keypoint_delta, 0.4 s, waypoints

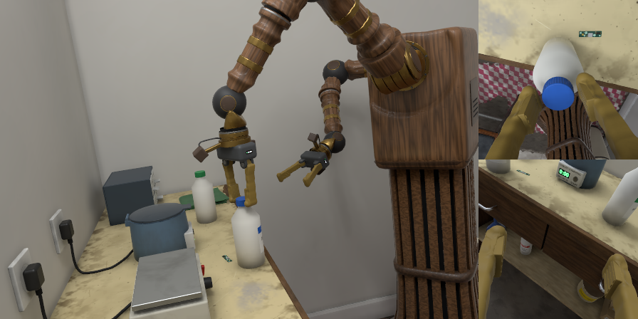R 124 326 1229, -75 35 -56, -60 0 80, 100. L -28 260 881, 0 100 0, -63 0 78, 39. Camera 417, -3 19 98, 99 13 0

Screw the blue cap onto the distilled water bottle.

R500500500 L500494500492500510506500492
